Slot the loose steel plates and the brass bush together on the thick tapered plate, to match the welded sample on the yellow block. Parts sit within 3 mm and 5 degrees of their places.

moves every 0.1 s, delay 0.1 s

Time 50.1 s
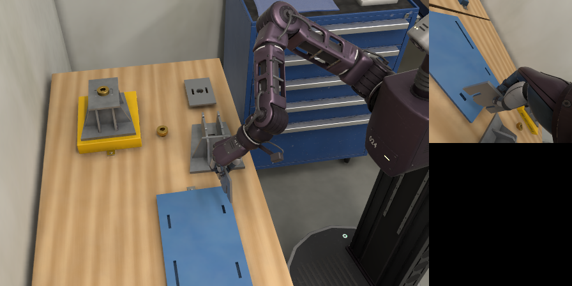C546 R507723447490597521409499458001t512531604i518544606m506545605r492536548l482535543e541656512

R498486532500480499500e510505553
R498490533499480499500e508518554
R498493534499480500500
R498494535500480500500
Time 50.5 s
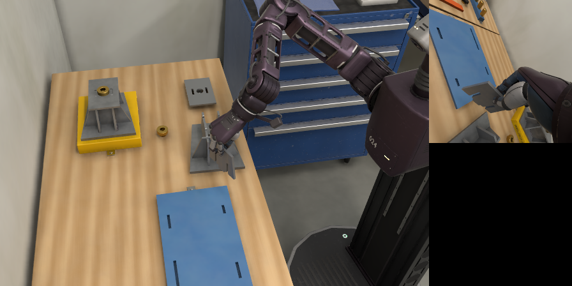C546 R505718461485598516425499434001t512531604i518544606m506545605r492536547l482535543e544661534

R498495534500481500500
R498496534500481499500
R498495535500480499500
R498495534499480500500
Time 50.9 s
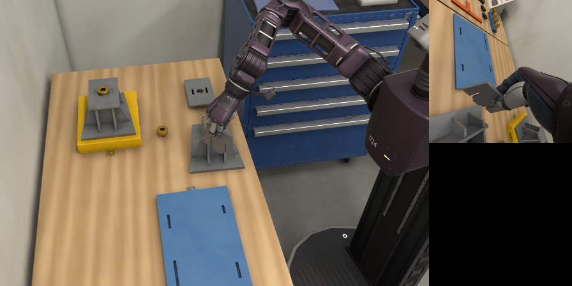C546 R504717474482598511444500417001t512531604i518544606m506545605r492536547l482535543e550668548

R497495534499480500500
R497496535500480500500
R497496535500480500500
R497496535500479500500
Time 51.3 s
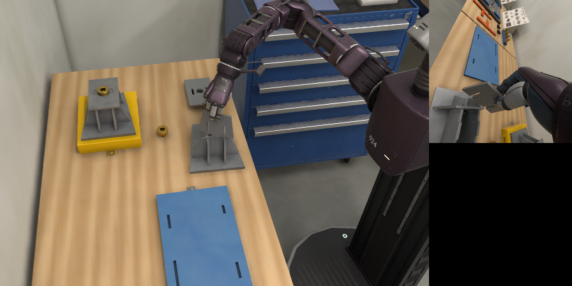C546 R502716489480598505469498405001t512531604i518544606m506545605r492536547l482535543e557677560

R497496534500479500500
R498497534500480500500
R498500534500480500500e503503503
R497503533501481500500
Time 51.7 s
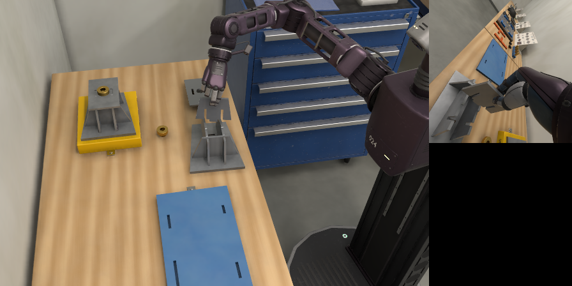C546 R500715504480598497498497400001t512531604i518544606m506545605r492536547l482535543e560683564

R498508525501488500500
R499513515501494500500
R500509506
R501502501
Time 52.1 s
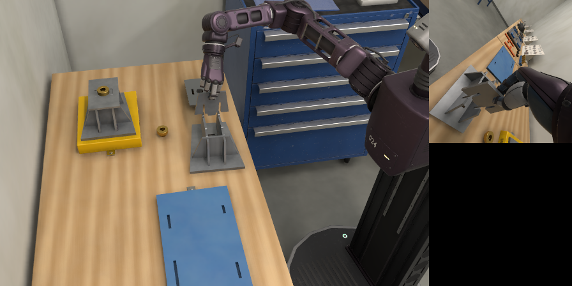C546 R499719513481598494514497401001t512531604i518544606m506545605r492536547l482535543e561684565

hold
hold
R501500499499502499500
R501501498498504499500
